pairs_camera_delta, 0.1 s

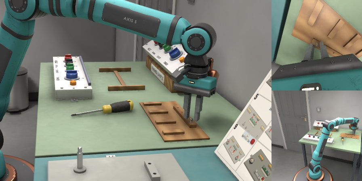R 164 72 1123, -5 95 31, -84 -21 50, 21. Base. Camera 448, 4 -95 -31

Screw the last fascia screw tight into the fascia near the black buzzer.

position x=+0 y=+1 z=+1 rotation rx=-0.1 ry=+0.0 rz=-0.2 | base forward=+0 left=+0 turn_left=+0.0
